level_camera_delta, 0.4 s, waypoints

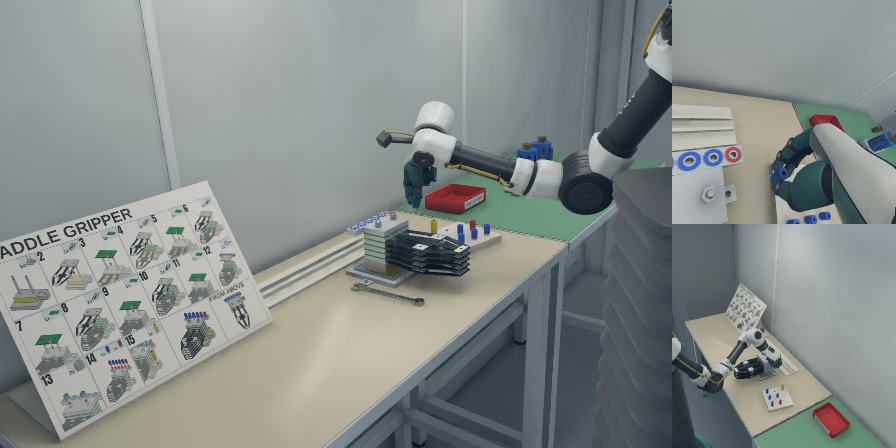R 156 406 1302, -1 100 3, -12 -3 99, 5, tips 15 39 124, 24 58 125, 6 59 124, -10 42 56, -22 42 51. Base. Camera 1394, -2 33 94, 100 7 0

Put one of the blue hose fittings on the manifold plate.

R401462440501455500495t504518493i498491497m499490495r500500500l500500500 B500500500
